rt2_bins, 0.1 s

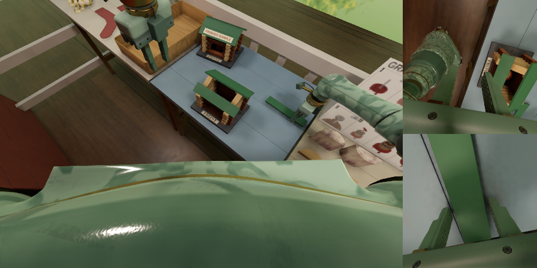R 430 -477 862, -1 1 -100, 69 -72 -1, 55. L 428 106 1189, 0 0 -100, 76 -65 0, 36. Base. Camera 91 -2 1466, 39 -1 -92, -3 -100 0

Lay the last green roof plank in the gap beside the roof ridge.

0 128 128 128 128 128 128 221 128 128 128 128 128 128 172 128 128 128
